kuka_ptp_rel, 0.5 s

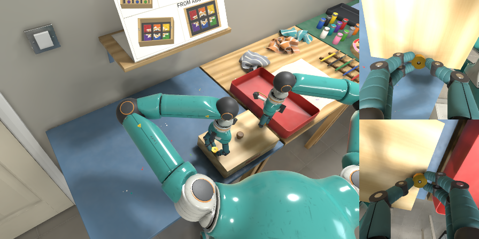R joints 123 63 -69 116 102 -96 123, 452 -106 80, 3 -1 -100, 76 -65 3, 15, tips 0 -17 145, 12 17 146, -12 14 146. L joints 120 67 -59 138 -69 96 -44, 331 121 83, 0 1 -100, -82 -58 0, 16, tips 0 18 146, 12 -16 146, -12 -14 146. Torso joints 315. Base. Camera -139 320 862, 62 -8 -78, -8 -100 3

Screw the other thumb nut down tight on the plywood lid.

R: PTP_REL {A1 0.25, A2 0.09, A3 0.17, A4 0.00, A5 0.20, A6 -0.19, A7 0.02}
R: GRIP(0.5)
L: PTP_REL {A1 -3.97, A2 -2.10, A3 5.35, A4 -0.27, A5 -0.34, A6 3.94, A7 -48.69}
L: GRIP(1.8)
SET_torso({t1 -1.9})
